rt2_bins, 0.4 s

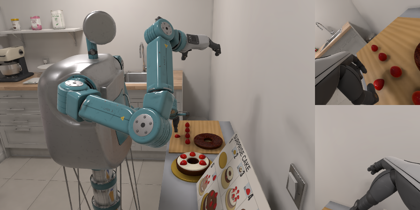R 446 -57 560, 15 77 -62, 98 -3 20, 96, tips 15 -12 123, 21 106 124, 4 106 125. L 350 335 52, 5 0 -100, 0 -100 0, 19, tips 17 -23 106, 17 -71 107, 7 -43 74. Base. Camera 381 -948 716, -10 93 -37, 100 9 -4

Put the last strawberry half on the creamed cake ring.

0 128 128 128 128 128 128 0 128 128 128 128 128 128 128 128 128 130 128 97 128 128 126 203 128 128 128 128 128 128 128 128 128 128 128 128
